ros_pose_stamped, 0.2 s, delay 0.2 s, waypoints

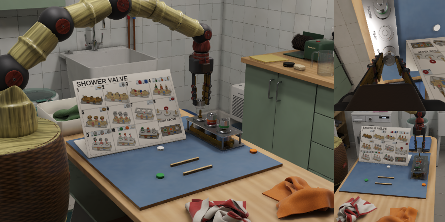R 812 133 159, 1 0 -100, -100 1 -1, 38. Base. Camera -146 -1507 755, 42 85 -32, 90 -44 1
pose: {position: {x: 0.8115, y: 0.1331, z: 0.1593}, orientation: {x: -0.705, y: 0.710, z: -0.003, w: 0.000}}
gripper: {position: 0.0380}
base: {forward: 0.0000, left: 0.0000, turn_left: 0.000}

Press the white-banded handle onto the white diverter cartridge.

pose: {position: {x: 0.8117, y: 0.1318, z: 0.1587}, orientation: {x: -0.702, y: 0.712, z: -0.003, w: 0.002}}
gripper: {position: 0.0283}
base: {forward: -0.0002, left: 0.0000, turn_left: 0.000}
